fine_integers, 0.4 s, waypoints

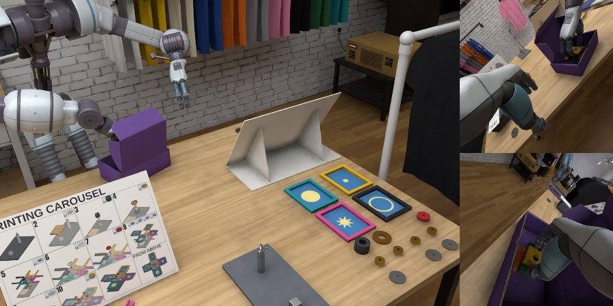R 657 -53 61, 13 -3 -99, 23 97 0, 44, tips 22 24 153, 30 88 155, 6 90 154. L 599 278 167, 13 0 -99, -82 57 -10, 85, tips 22 -6 154, 30 -111 154, 6 -111 154. Base. Camera 1875 -805 907, -58 62 -52, 75 66 -4
65661,-5257,6124,3466,29935,-240,4391,2177,2436,15298,2975,8776,15464,571,8958,15419,59944,27784,16668,-14099,26772,-850,8484,2161,-560,15364,3021,-11083,15424,564,-11085,15446,0,0,0

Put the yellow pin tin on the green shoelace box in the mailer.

65677,-5275,5932,3474,29930,-236,3019,2179,2522,15256,2975,8725,15463,571,8955,15417,59950,27776,16668,-14099,26771,-853,6764,2164,-1447,15307,3019,-9853,15423,565,-10073,15447,6,4,-1
